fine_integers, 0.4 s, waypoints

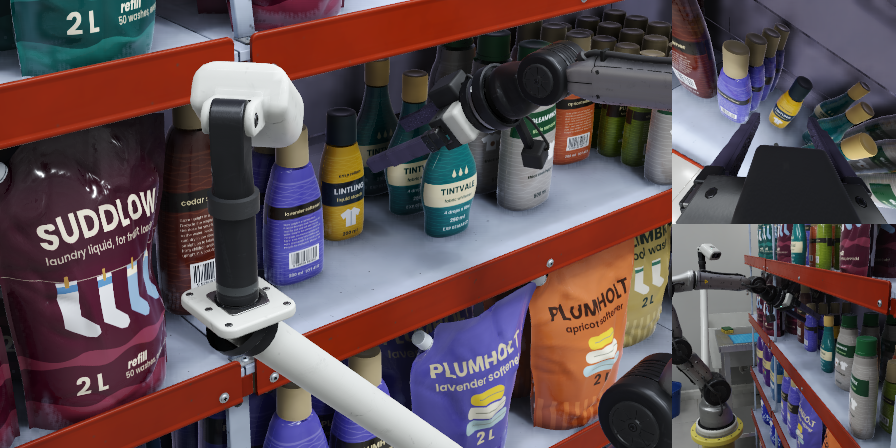R 350 65 159, 83 15 -54, 35 -89 29, 70. Camera -562 843 646, 71 -54 -44, -60 -80 0
35041,6549,15902,25892,7092,14601,7000

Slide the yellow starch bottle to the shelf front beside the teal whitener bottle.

38154,5648,17583,26499,2006,18206,6700
